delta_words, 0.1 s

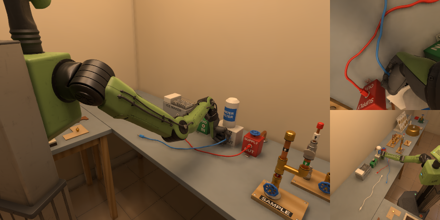R 326 521 811, 84 39 -39, -28 91 30, 0, tips 19 41 103, 19 55 105, 6 45 62, -10 43 56. Base. Camera 567, 0 40 92, 100 0 0

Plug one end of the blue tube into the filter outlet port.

R left 1 up 3 near 1 cw 1t504526479i506472479m500500500r500500500 B500500500
